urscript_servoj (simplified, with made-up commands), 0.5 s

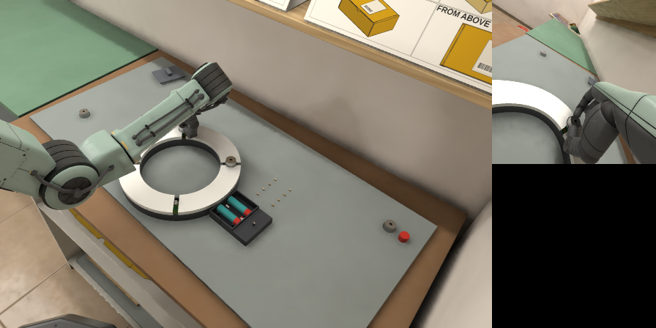R joints 4 27 77 38 -92 -71, 664 93 810, 2 5 -100, 31 95 5, 9, tips 22 36 128, 24 74 130, 8 54 76, -13 52 68. Torso joints 615. Base. Camera 168 -549 1510, 53 45 -72, 68 -73 5
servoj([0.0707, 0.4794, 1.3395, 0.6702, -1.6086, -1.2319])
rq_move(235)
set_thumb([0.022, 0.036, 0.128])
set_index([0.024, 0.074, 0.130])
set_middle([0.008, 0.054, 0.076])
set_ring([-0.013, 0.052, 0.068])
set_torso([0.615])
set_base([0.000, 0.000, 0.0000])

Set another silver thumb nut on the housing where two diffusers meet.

servoj([0.0033, 0.2845, 1.6405, 0.3937, -1.3421, -0.6051])
rq_move(255)
set_thumb([0.024, 0.044, 0.126])
set_index([0.025, 0.064, 0.125])
set_base([0.000, 0.000, 0.0001])
